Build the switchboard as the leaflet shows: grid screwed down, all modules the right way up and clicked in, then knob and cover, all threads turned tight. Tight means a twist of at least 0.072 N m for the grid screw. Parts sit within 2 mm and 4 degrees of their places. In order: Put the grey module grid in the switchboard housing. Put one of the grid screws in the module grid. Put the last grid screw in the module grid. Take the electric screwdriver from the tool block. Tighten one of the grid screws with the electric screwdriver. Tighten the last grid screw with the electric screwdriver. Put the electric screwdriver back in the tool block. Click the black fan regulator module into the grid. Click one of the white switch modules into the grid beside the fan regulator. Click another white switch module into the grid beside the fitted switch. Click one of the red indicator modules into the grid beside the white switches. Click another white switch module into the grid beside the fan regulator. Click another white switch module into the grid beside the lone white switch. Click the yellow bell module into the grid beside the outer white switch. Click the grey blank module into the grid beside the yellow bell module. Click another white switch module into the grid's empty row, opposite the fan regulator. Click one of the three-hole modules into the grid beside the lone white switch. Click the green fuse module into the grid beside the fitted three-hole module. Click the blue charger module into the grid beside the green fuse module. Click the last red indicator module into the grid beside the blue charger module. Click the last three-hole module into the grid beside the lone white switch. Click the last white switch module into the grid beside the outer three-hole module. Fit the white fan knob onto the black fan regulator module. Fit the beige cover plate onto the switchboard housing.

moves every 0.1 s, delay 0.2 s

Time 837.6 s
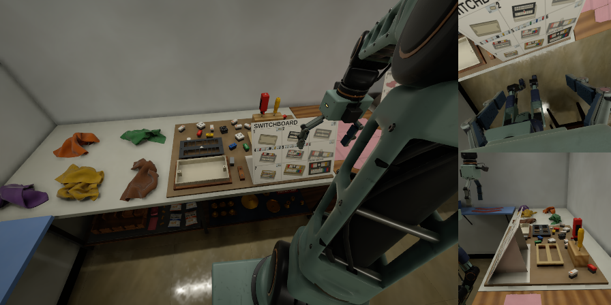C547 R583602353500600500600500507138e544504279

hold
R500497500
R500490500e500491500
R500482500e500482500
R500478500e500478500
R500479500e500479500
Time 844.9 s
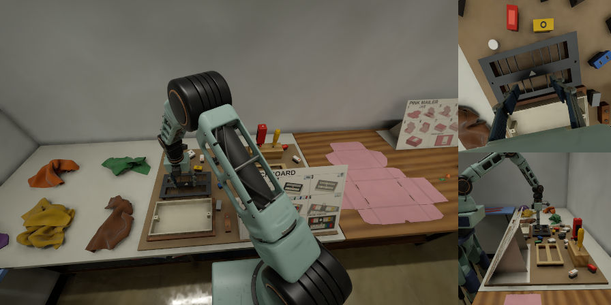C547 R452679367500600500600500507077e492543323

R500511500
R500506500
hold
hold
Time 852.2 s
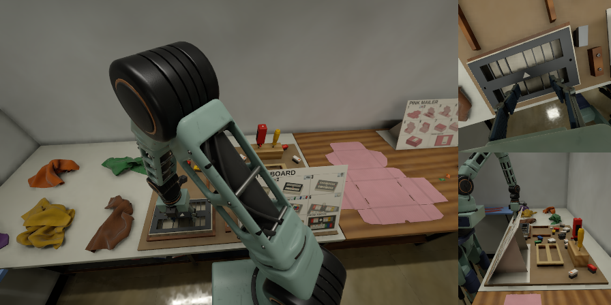C547 R461676325502600502600498497069e488527300

R555500508506526497469
R555501508506526497500
R553502508507525498500
R550504507507523498500
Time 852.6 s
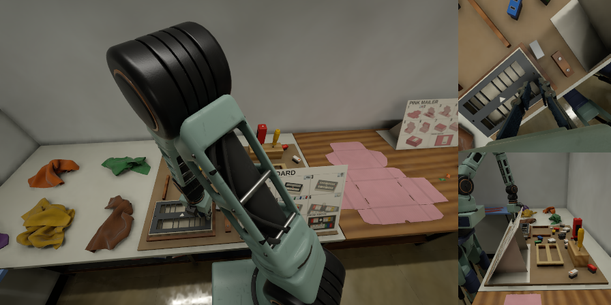C547 R483676328507599508592497462019e491523296

R538508505505517499500
R523512504503510499500
R511512502502505499500
R503508501
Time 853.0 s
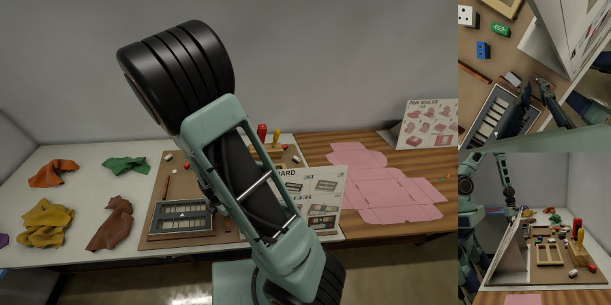C547 R503678331511598514577500436019e492523298

R500503500
R500501500
hold
hold
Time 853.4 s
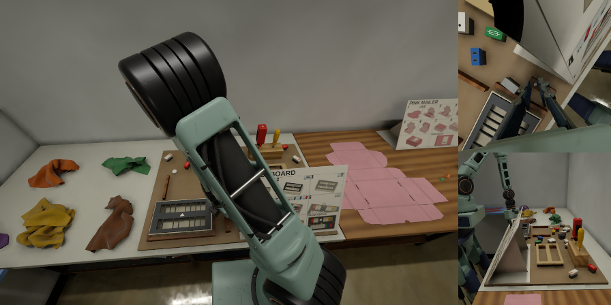C547 R504681331512598515575501434019e490526301

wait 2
R501503501499500500497
R502505502
R501506502
R500506501500500499500
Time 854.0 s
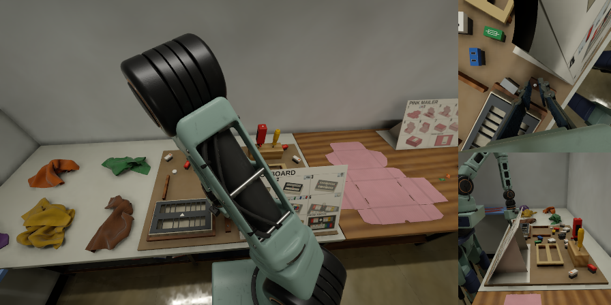C547 R505682331512598514575500434017e490527302

R500505500
R500505499
R500504500
R500504500
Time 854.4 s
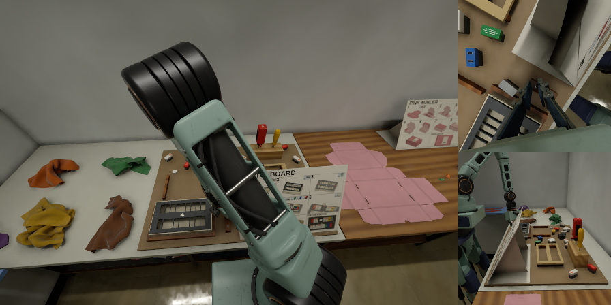C547 R505684331513598514575499434016e489529304

R500504500500500500492
R500504500500500500492
R501504500500500500493
R501504500500500500497
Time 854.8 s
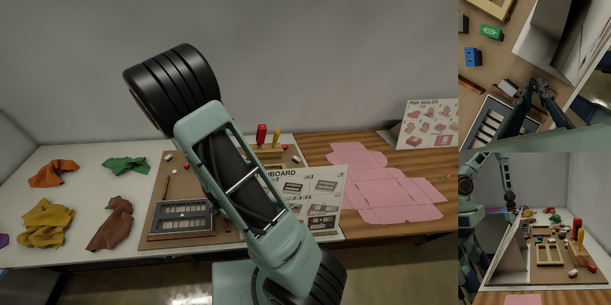C547 R504685332513598514575500434010e488530304

hold
hold
hold
hold
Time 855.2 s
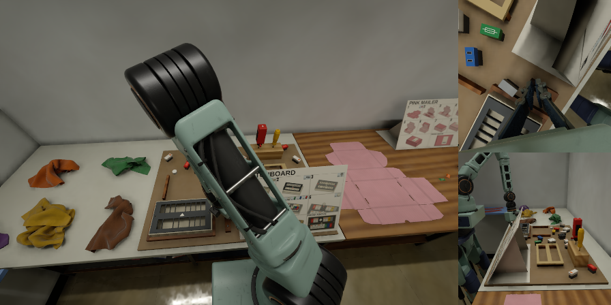C547 R504685332512598514575500434007e489530305

R501500500
R501497500
R501494500
R500492499
R500492499
R500492500
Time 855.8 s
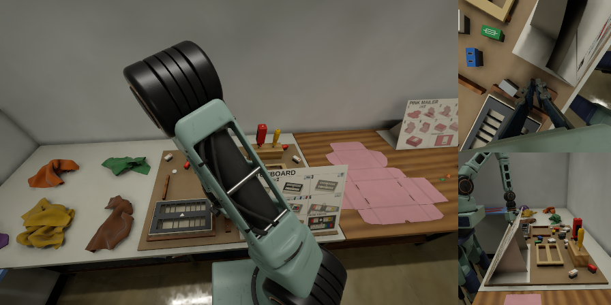C547 R505684331513598514575500434007e489528303

R499494501
R497495501
R488490501
R476483502
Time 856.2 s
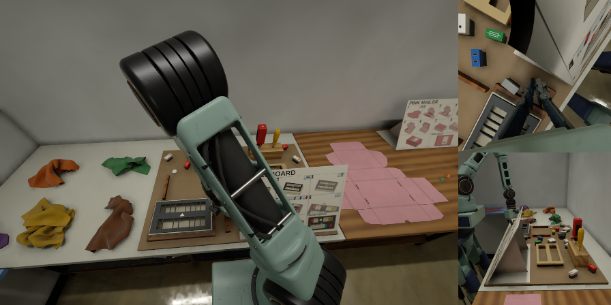C547 R505680331513598514575500434007e491526301

R463480503
R456483504
R464494504
R478504503
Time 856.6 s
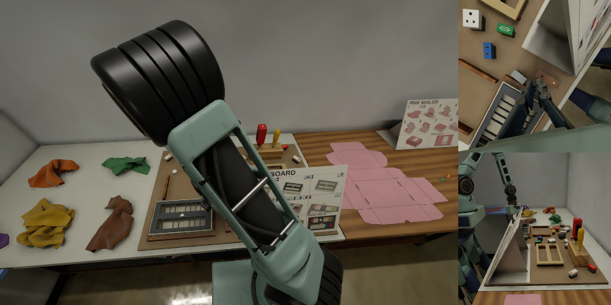C547 R495674333513598514575500434007e489522292

R491507501
R497505500
hold
hold
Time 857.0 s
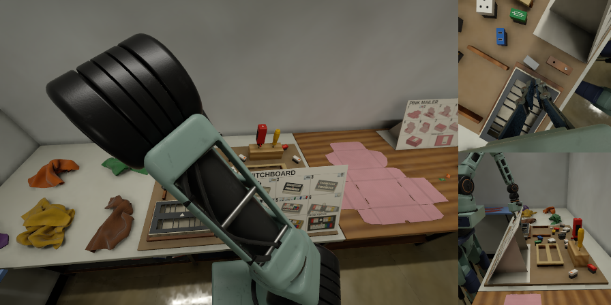C547 R484674334513598514575499434007e484524288

hold
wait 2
R501501500
R502503501
R502505502
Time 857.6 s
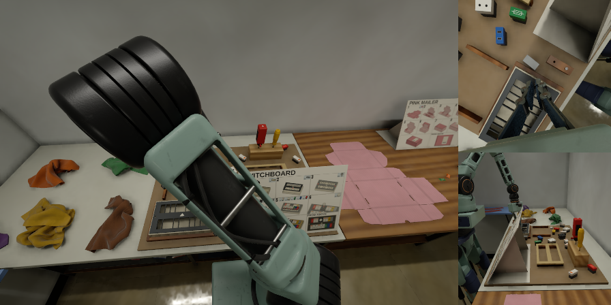C547 R484674334513598514575500434007e484525288

R501504501
R500504500
R500505500
R500505500
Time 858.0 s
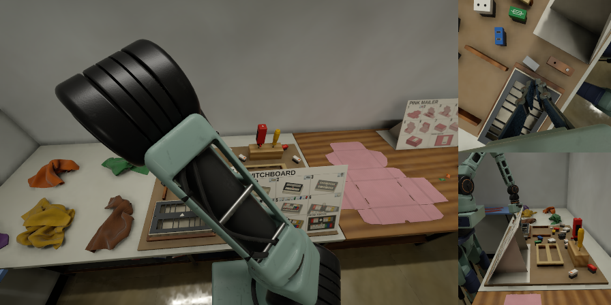C547 R485676334513598514575500434007e484526290

R500505500
R500504500
hold
R500500500
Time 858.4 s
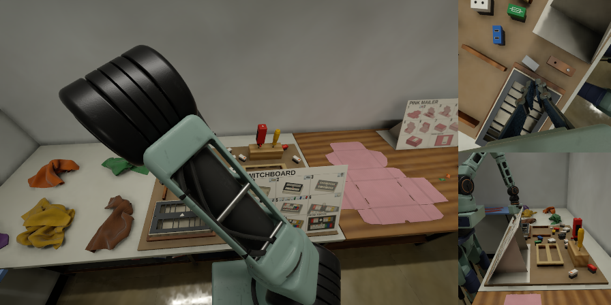C547 R485678334513598514575500434007e482527291

hold
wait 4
R500500500500500500511
hold
hold
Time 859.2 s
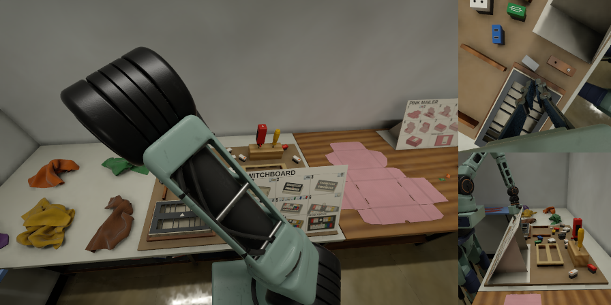C547 R485678334513598514575500434008e482527291

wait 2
R500499500
R500497500
R502492498499499500500
R505486496498497501500
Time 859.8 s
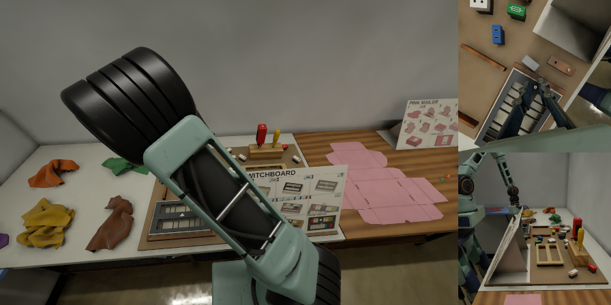C547 R485678334513598514575500434018e482527291

R516487490496492502500
R529495481493485504500
R536504477491481505500
R538509477491480505500
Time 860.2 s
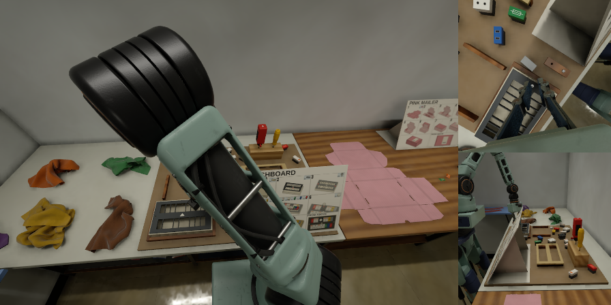C547 R488673332511599512579499438018e489522291

R529513482493483505500
R518516488495490503500
R509514494497495501500
R503509497
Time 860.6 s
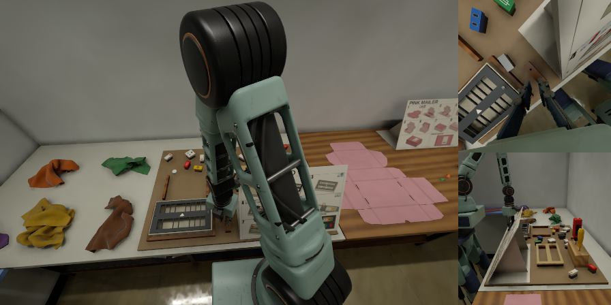C547 R502677322501600502593500463018e508520306

hold
R500501500
hold
hold
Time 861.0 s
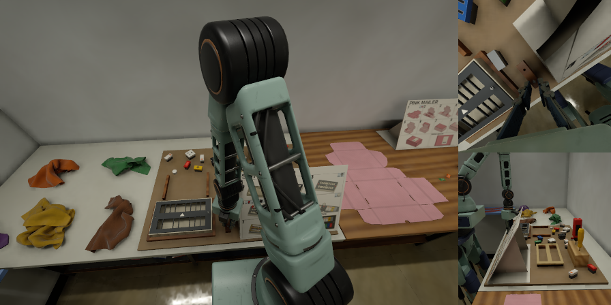C547 R505681320500600499595500467018e510523312

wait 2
R500503501
R500507502501500500500
R500508501
R500507500
R500505500
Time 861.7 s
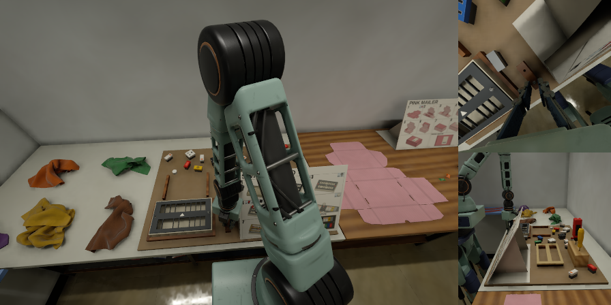C547 R505682321500600499594500467018e509524314

R500505500
R500505500
R500505500
R500505500500500500491
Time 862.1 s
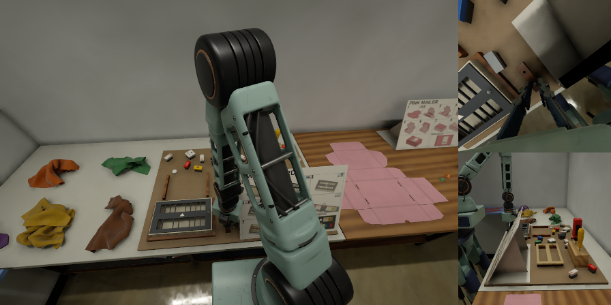C547 R505685321500600500594500467018e507527316

R500505500500500500491
R500505500500500500491
R499504500500500500496
hold
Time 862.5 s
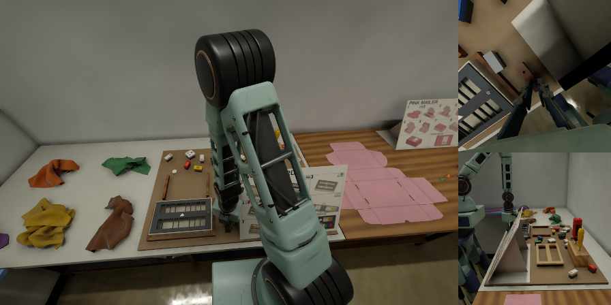C547 R505685321500600500594500467015e507527316

hold
R500504500500500500497
hold
hold
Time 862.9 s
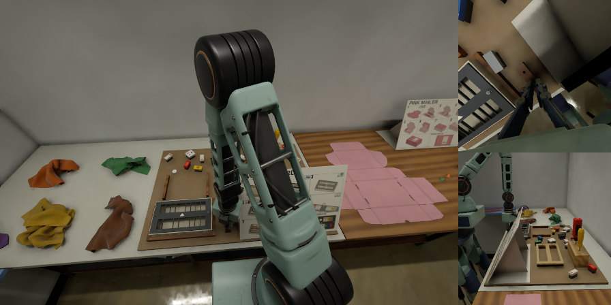C547 R504685321500600500594500467008e507527316

R500500500
R500497500
R500493499
R500491499
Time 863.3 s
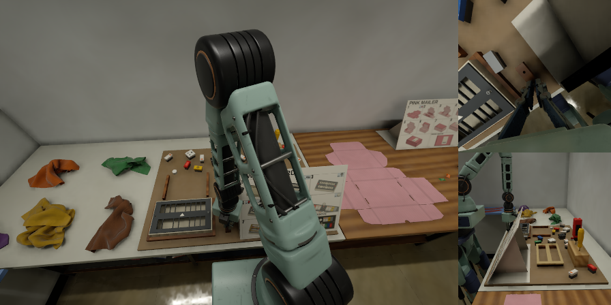C547 R505685321500600500594500467007e507527316

R500492500
R500493501
R500494500
R499494500
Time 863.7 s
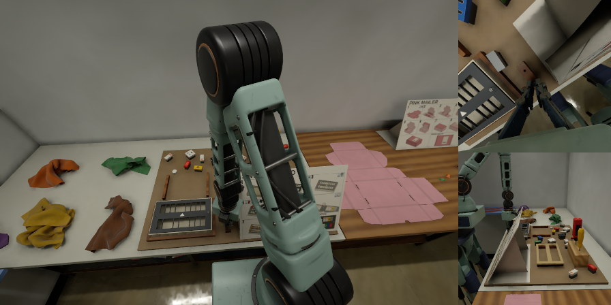C547 R505682321500600500594500467007e509524313

R496488500
R490481501
R475482503
R459488505
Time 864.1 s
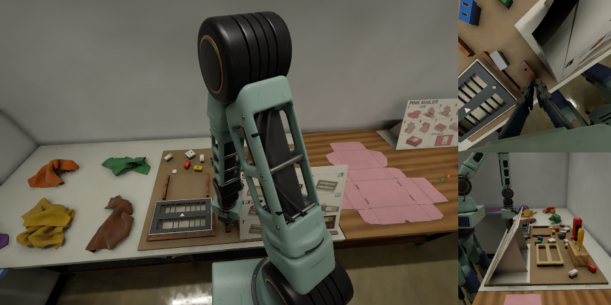C547 R504678321500600500594500467007e510521309

R448493506
R443495506
R443496506500500501500
R442497507
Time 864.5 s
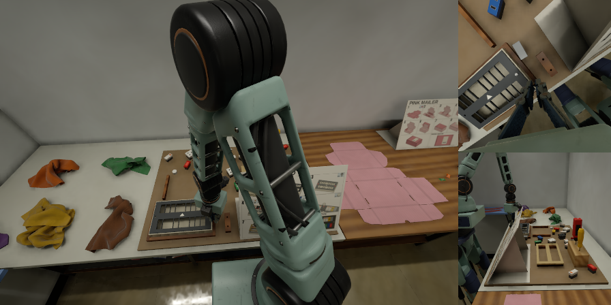C547 R488672323500600500594500467007e504518300

R442497507
R441497507
R442497507
R442497507
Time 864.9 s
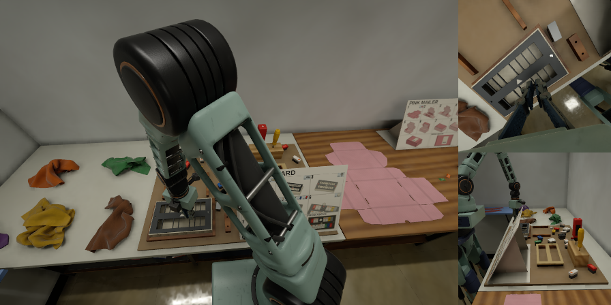C547 R466671326500600500594500467007e491523296

R445498506
R452501505
R467508504
R482513503
